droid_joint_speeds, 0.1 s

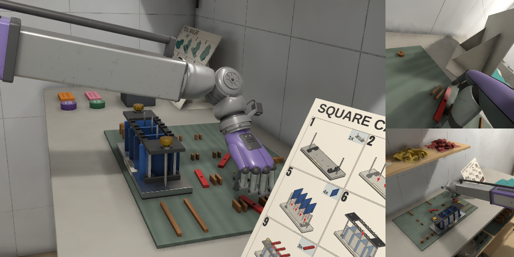R joints 5 78 270 -36 -73 87, 810 -172 833, 0 3 -100, 12 -99 -3, 62, tips 15 -7 122, 15 102 119, 6 37 87, -9 32 79, -18 32 70. Torso joints 690. Base. Camera 343 -800 1229, 43 84 -32, 90 -44 4

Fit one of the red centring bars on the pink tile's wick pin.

[0.00, -0.04, 0.005, -0.01, 0.04, 0.03, 0.34, 0.000, 0.000, 0.000, 0.000, 0.000, 0.000, 0.000, 0.000, 0.000, 0.000, 0.000, 0.000, 0.000, 0.000, 0.000, 0.000, 0.000, 0.000, 0.00]
